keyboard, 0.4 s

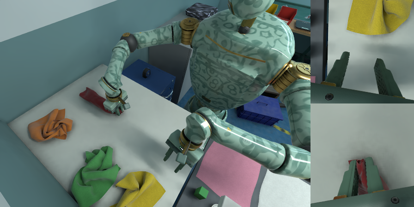R -161 608 405, 0 100 1, -52 1 -85, 14. L 82 534 136, -31 91 -29, -69 -1 72, 43. Base. Camera 1405, 3 79 61, 100 -4 0

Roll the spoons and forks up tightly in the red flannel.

R> r20 z14
